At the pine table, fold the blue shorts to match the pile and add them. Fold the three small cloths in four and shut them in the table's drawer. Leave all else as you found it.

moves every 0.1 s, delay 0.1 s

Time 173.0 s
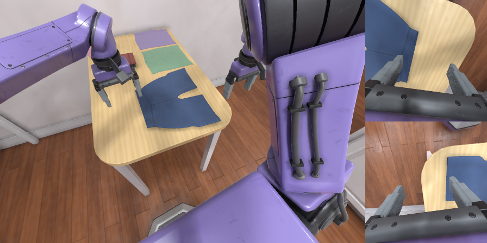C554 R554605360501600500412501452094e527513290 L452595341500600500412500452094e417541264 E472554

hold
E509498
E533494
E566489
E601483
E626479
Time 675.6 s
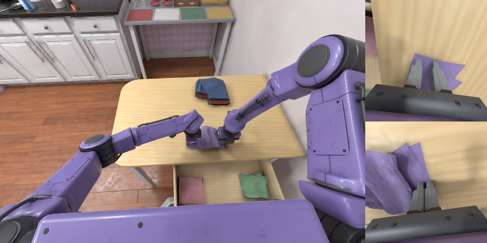C558 R554683330500600500600500506006e571548309 L510683329500600500494500600021e435617293 E497558

R514501502 L485501496
R512501502 L488501496
R509501502 L490501497
R506501502
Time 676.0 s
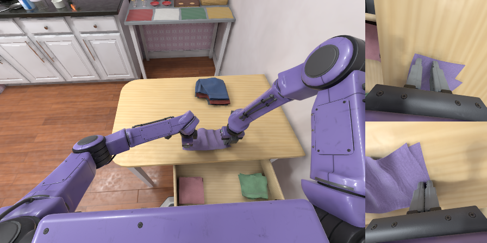C558 R558683331500600500600500506006e575548308 L506683328500600500494500600021e430617292 E497558

hold
hold
hold
R501501500
L499500500500500501497
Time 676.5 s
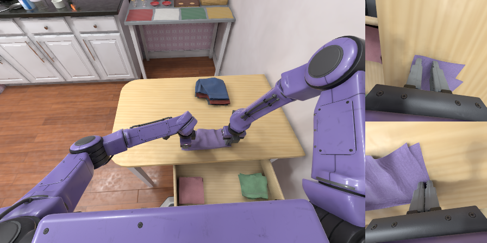C558 R559683331500600500600500506006e576549308 L504683327500600500494500600021e429617292 E497558

L499495500500500501496
L501490503500500500496
L507487514
L515487527500500500495
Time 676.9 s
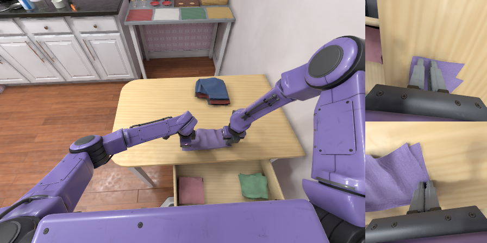C558 R559683331500600500600500506006e576549308 L504682327500600500494500600014e429616292 E497558

L522492539
L526497544
L522504537
L515509526
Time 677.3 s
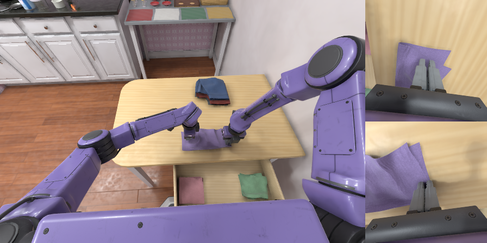C558 R559683331500600500600500506006e576549308 L509679337499600500494500600008e438613296 E497558

L507512513
L503511506
L500508502
L498504500
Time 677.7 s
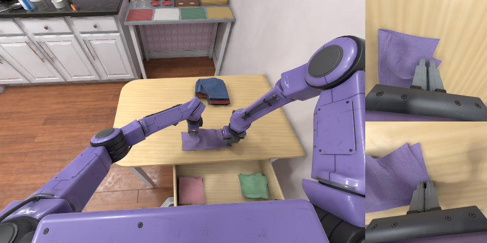C558 R559683331500600500600500506006e576549308 L513682344499600500494500600008e446612296 E497558

L494501499
L489500498
L485500497e483506497
L483500497
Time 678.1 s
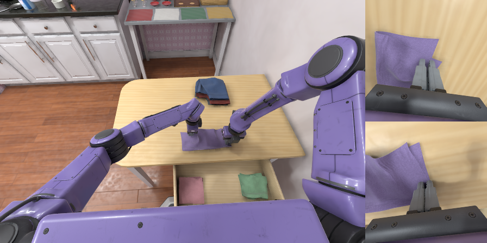C558 R559683331500600500600500506006e576549308 L512682343500600500494500600008e444613296 E497558

L482500497
L482500497
L482501497
L485500497
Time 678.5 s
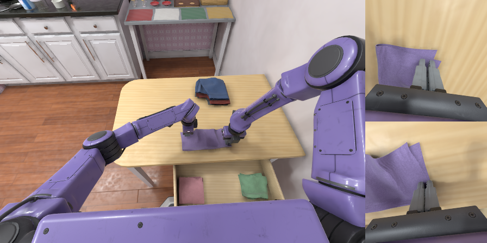C558 R559683331500600500600500506006e576549308 L506682342500600500494500600008e438614295 E497558

L488500498
L492500499
hold
hold
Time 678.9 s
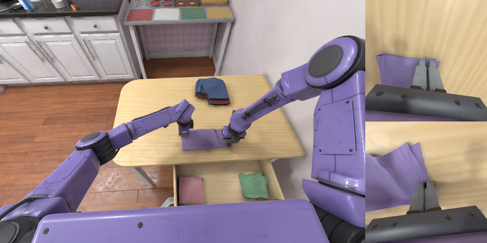C558 R559683331500600500600500506006e576549308 L502682342500600500494500600008e434614294 E497558

hold
R500496500500500500503 L500497500
R500492500500499500506 L500494500500500500503
R500486500 L500488500
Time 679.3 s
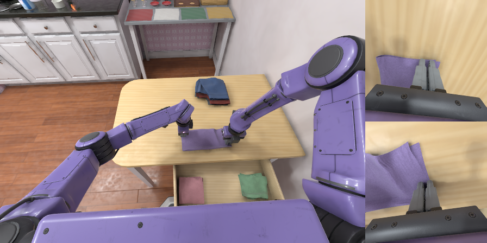C558 R559682331500600500600500506008e576548308 L502682342500600500494500600008e434614294 E497558

R497483500500498500515e500486494 L498483499500500500506
R486483502 L492477496
R473485505500499500514 L484474493500500500506
R455488508 L474471490
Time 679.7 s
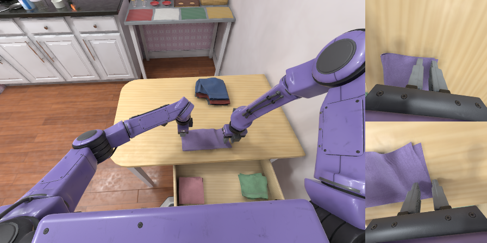C558 R558678331500600500600500508027e576544306 L501678341500600500494500600017e431613295 E497558

R444490511500500500515 L465470487500500500506
R440492511 L461471484
R445494509 L460472484500500500506
R458498505 L465475485
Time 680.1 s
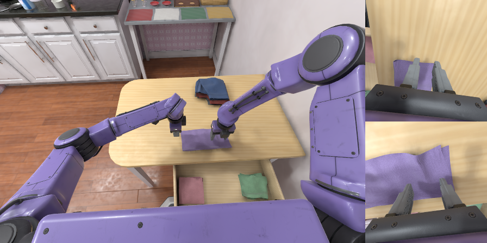C558 R543674334500600500600500508056e568543307 L492668338500600501494499600029e420609294 E497558

R472503502500500500500 L471477488499500500505
R483508501 L476480490
R490513500500500500503 L480482492
R494515500 L484486493
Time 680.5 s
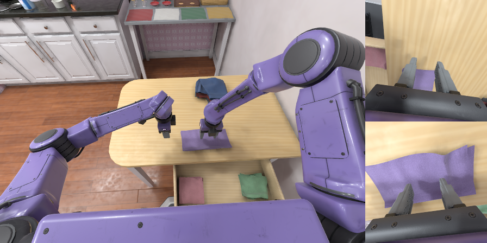C558 R532675335500600500600500508056e561545308 L482661333500600501494499600040e409605292 E497558

R496514499 L488490495
R498514500
R500514500 L496498498500500501503
R501514500 L499499499
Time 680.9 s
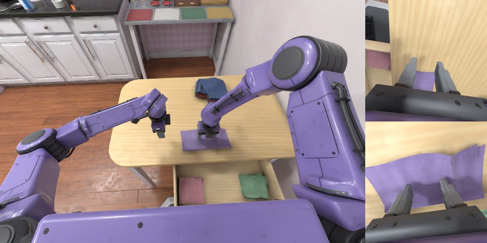C558 R530679335500600500600500508059e558549309 L477657332500600500494500600040e404603290 E497558

R501512500
R500508500
R500504500500500500497
R500503500500500500509
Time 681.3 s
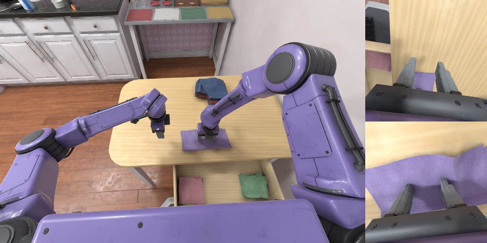C558 R530683335500600500600500508059e557552310 L477657331499600501494499600043e404603290 E497558

hold
hold
hold
hold
hold
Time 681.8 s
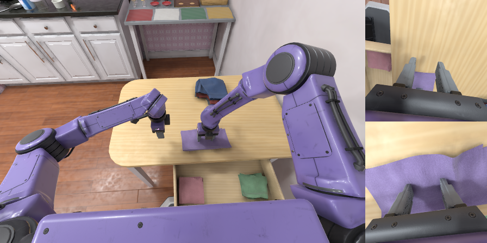C558 R530683335500600500600500508058e557552311 L477657331499600501494499600043e404603290 E497558

R500503500500500500492
hold
hold
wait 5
R501503499500500500493
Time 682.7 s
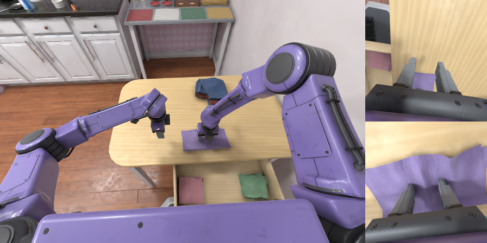C558 R530683335500600500600500508050e557552311 L477657331499600501494499600043e404603290 E497558

hold
hold
hold
R501503499500500500492
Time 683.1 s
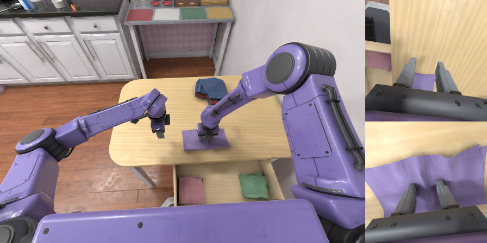C558 R530683335500600501600500508043e557552311 L477657331499600501494499600043e404603290 E497558

hold
hold
hold
R500503500499500499493
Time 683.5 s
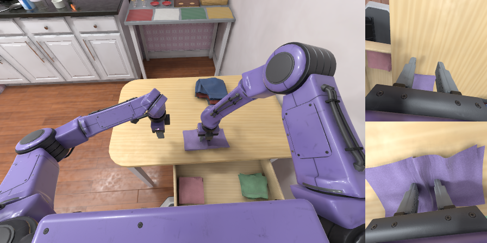C558 R530683335500600501600500508036e557552311 L477657331499600501494499600043e404603290 E497558

hold
hold
R500503500500500500500
R500503500500500500492
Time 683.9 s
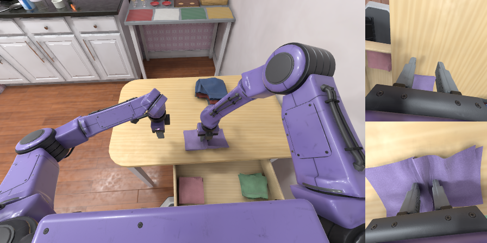C558 R530683335500600500600500508029e557552311 L477657331499600501494499600043e404603290 E497558

hold
R501503499
hold
R501503499500500500492
hold
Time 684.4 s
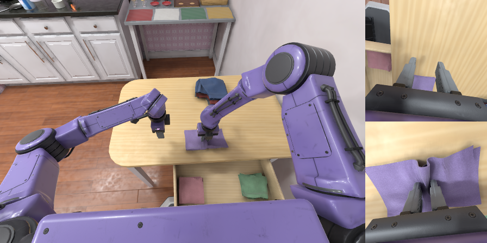C558 R530683335500600500600500508021e557552311 L477657331499600501494499600043e404603290 E497558

hold
hold
R500503500500500500494
hold
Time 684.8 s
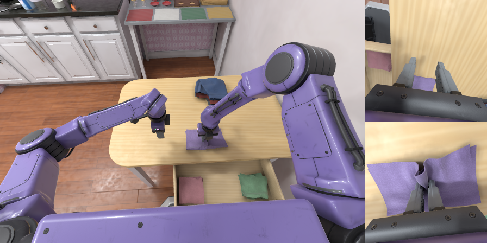C558 R530683335500600501600500508008e557552311 L477657331499600501494499600043e404603290 E497558

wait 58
R501499500
R500494500
R500486500500501500500
R500479499
